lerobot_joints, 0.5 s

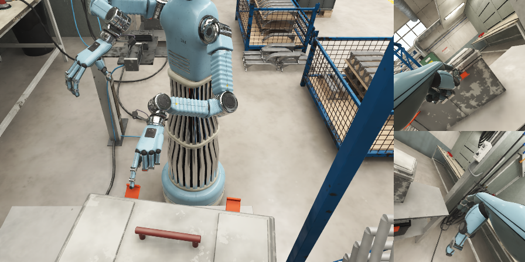R joints 104 31 -72 86 -121 85 -102, 592 87 411, 0 0 -100, 100 0 0, 108, tips 16 23 126, 25 155 127, 7 155 127, -11 156 122, -28 156 103. L joints 30 42 -11 95 -2 -75 54, 633 406 228, 21 16 -96, -78 -57 -27, 0, tips 35 -118 86, 32 -167 127, 6 -63 69, -9 -58 64, -21 -58 56. Torso joints 550. Camera 967 988 1012, -52 -52 -68, -70 71 0
{"right_j1.pos": 103.7, "right_j2.pos": 30.5, "right_j3.pos": -71.6, "right_j4.pos": 86.0, "right_j5.pos": -121.3, "right_j6.pos": 84.6, "right_j7.pos": -101.7, "right_grip.pos": 100, "right_thumb_x.pos": 16.1, "right_thumb_y.pos": 22.8, "right_thumb_z.pos": 126.3, "right_index_x.pos": 24.9, "right_index_y.pos": 155.3, "right_index_z.pos": 127.3, "right_middle_x.pos": 6.5, "right_middle_y.pos": 155.1, "right_middle_z.pos": 127.3, "right_ring_x.pos": -11.4, "right_ring_y.pos": 155.8, "right_ring_z.pos": 122.5, "right_little_x.pos": -28.0, "right_little_y.pos": 155.9, "right_little_z.pos": 103.0, "left_j1.pos": 30.1, "left_j2.pos": 42.3, "left_j3.pos": -11.1, "left_j4.pos": 95.5, "left_j5.pos": -2.5, "left_j6.pos": -75.4, "left_j7.pos": 54.0, "left_grip.pos": 0, "left_thumb_x.pos": 34.7, "left_thumb_y.pos": -118.4, "left_thumb_z.pos": 85.9, "left_index_x.pos": 31.5, "left_index_y.pos": -167.2, "left_index_z.pos": 126.7, "left_middle_x.pos": 6.0, "left_middle_y.pos": -62.6, "left_middle_z.pos": 68.9, "left_ring_x.pos": -9.1, "left_ring_y.pos": -57.5, "left_ring_z.pos": 63.7, "left_little_x.pos": -21.1, "left_little_y.pos": -57.9, "left_little_z.pos": 56.2, "t1.pos": 549.8}

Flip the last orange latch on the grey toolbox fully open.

{"right_j1.pos": 103.7, "right_j2.pos": 30.6, "right_j3.pos": -71.6, "right_j4.pos": 86.1, "right_j5.pos": -121.4, "right_j6.pos": 84.6, "right_j7.pos": -101.7, "right_grip.pos": 100, "right_thumb_x.pos": 16.1, "right_thumb_y.pos": 22.8, "right_thumb_z.pos": 126.3, "right_index_x.pos": 24.9, "right_index_y.pos": 155.3, "right_index_z.pos": 127.3, "right_middle_x.pos": 6.6, "right_middle_y.pos": 155.1, "right_middle_z.pos": 127.3, "right_ring_x.pos": -11.4, "right_ring_y.pos": 155.8, "right_ring_z.pos": 122.5, "right_little_x.pos": -28.0, "right_little_y.pos": 155.9, "right_little_z.pos": 103.0, "left_j1.pos": 27.8, "left_j2.pos": 40.8, "left_j3.pos": -11.9, "left_j4.pos": 95.1, "left_j5.pos": -4.8, "left_j6.pos": -73.6, "left_j7.pos": 55.7, "left_grip.pos": 0, "left_thumb_x.pos": 34.6, "left_thumb_y.pos": -118.4, "left_thumb_z.pos": 85.9, "left_index_x.pos": 32.5, "left_index_y.pos": -166.2, "left_index_z.pos": 127.7, "left_middle_x.pos": 6.0, "left_middle_y.pos": -62.4, "left_middle_z.pos": 69.0, "left_ring_x.pos": -9.3, "left_ring_y.pos": -57.5, "left_ring_z.pos": 63.8, "left_little_x.pos": -20.5, "left_little_y.pos": -57.8, "left_little_z.pos": 56.3, "t1.pos": 549.8}
